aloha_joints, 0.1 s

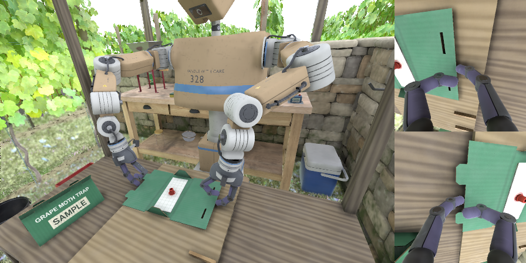R joints 89 17 -115 67 -57 18 52, 463 -176 24, -4 21 -98, -2 98 21, 0, tips 0 0 146, 0 11 108. L joints 89 15 -112 72 -58 11 61, 454 135 27, 0 -21 -98, -3 98 -21, 0, tips 0 0 146, 0 -11 108. Torso joints 546. Base. Camera 849 259 469, -82 -37 -43, -39 92 -6
[1.554, 0.258, -1.955, 1.250, -1.004, 0.199, 1.070, 0.00, 0.000, 0.000, 0.146, 0.000, -0.011, 0.108, 1.561, 0.302, -2.008, 1.161, -1.003, 0.308, 0.903, 0.00, 0.000, 0.000, 0.146, 0.000, 0.011, 0.108, 0.546, 0.000, 0.000, 0.000]

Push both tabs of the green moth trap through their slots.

[1.559, 0.259, -1.953, 1.257, -1.009, 0.195, 1.074, 0.00, 0.000, 0.000, 0.146, 0.000, -0.012, 0.109, 1.563, 0.319, -1.999, 1.202, -0.993, 0.270, 0.918, 0.00, 0.000, 0.000, 0.146, 0.000, 0.012, 0.109, 0.546, 0.000, 0.000, 0.000]
